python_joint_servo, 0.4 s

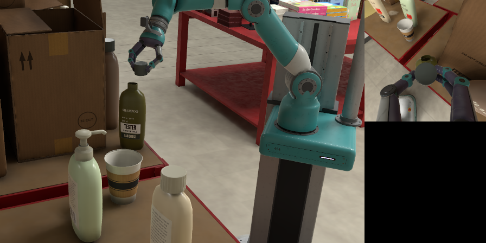R joints 71 32 65 21 81 -12, 366 -437 234, 71 -5 -71, -7 -100 0, 30, tips 0 -22 122, 10 22 123, -10 23 123. Torso joints 564. Camera 1625 75 674, -87 -26 -41, -31 95 5
arm.servo_j([1.239, 0.561, 1.137, 0.370, 1.415, -0.201])
arm.gripper.move(0.030)
arm.move_thumb(0.000, -0.022, 0.122)
arm.move_index(0.010, 0.022, 0.123)
arm.move_middle(-0.010, 0.023, 0.123)
torso.move(0.564)

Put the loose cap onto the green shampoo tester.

arm.servo_j([1.153, 0.651, 1.007, 0.358, 1.376, -0.091])
arm.gripper.move(0.015)
arm.move_thumb(0.000, 0.002, 0.111)
arm.move_index(0.010, 0.002, 0.116)
arm.move_middle(-0.010, 0.002, 0.116)
